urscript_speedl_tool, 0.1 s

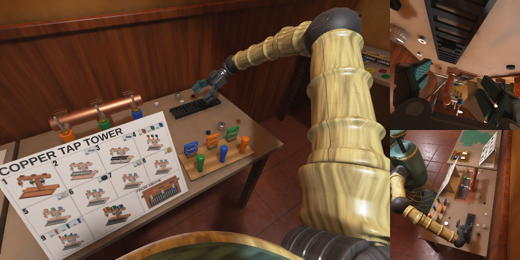R 25 505 783, -73 54 -42, 50 0 -87, 100. Base. Camera 1321, 0 69 72, 100 0 0

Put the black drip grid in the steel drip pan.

speedl(in_tool([0.108, -0.069, -0.149, 0.00, 0.00, 0.00]), a=5)
rq_move(26)
set_base([0.000, 0.000, 0.00])
